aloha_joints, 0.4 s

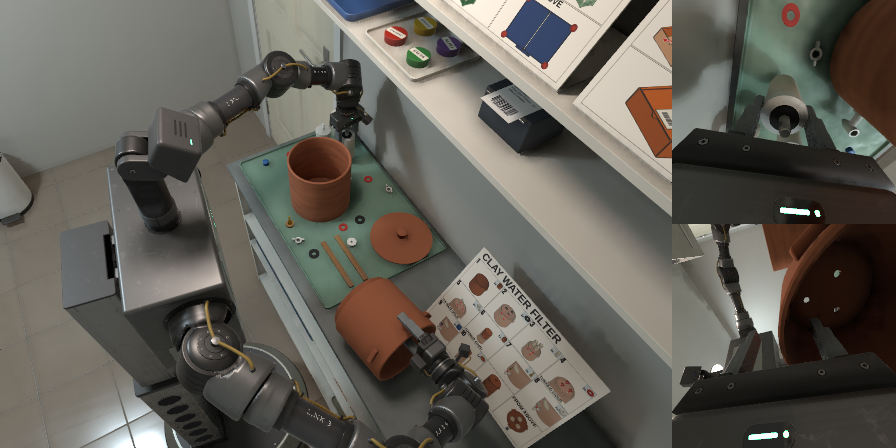R joints 69 49 -95 78 -29 74 -53, 496 -217 206, -29 95 -8, 3 -7 -100, 70. L joints 93 36 -128 45 -63 28 -149, 627 509 123, 1 -2 -100, -96 -27 0, 54. Torso joints 855. Base. Camera 169 -623 1317, 20 55 -81, 94 -34 1
[1.624, 0.622, -2.239, 0.786, -1.102, 0.481, -2.606, 0.49, 1.207, 0.863, -1.665, 1.354, -0.501, 1.284, -0.927, 0.64, 0.855, 0.000, 0.000, 0.000]

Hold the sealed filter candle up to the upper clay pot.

[1.730, 0.864, -1.881, 1.186, -1.138, 0.360, -2.105, 0.40, 1.395, 0.903, -1.765, 1.287, -0.594, 1.401, -0.881, 0.64, 0.855, 0.000, 0.000, 0.000]
